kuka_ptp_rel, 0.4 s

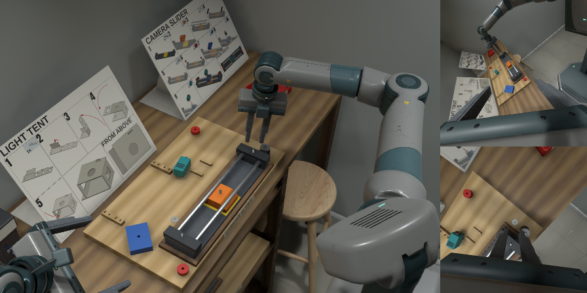R joints 83 87 -83 97 -92 84 76, 493 -643 900, 11 -1 -99, -91 -41 -9, 30. L joints 72 28 -35 110 -74 89 -48, 528 16 1153, -8 -78 -62, -81 41 -41, 128. Torso joints 649. Base. Camera 92 439 1983, 31 -65 -70, -90 -43 0

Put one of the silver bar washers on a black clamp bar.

R: PTP_REL {A1 1.82, A2 -3.54, A3 -3.55, A4 -6.78, A5 1.40, A6 2.09, A7 16.78}
L: PTP_REL {A1 -0.09, A2 0.05, A3 0.00, A4 0.16, A5 -0.04, A6 -0.06, A7 0.03}
SET_torso({t1 0.9})
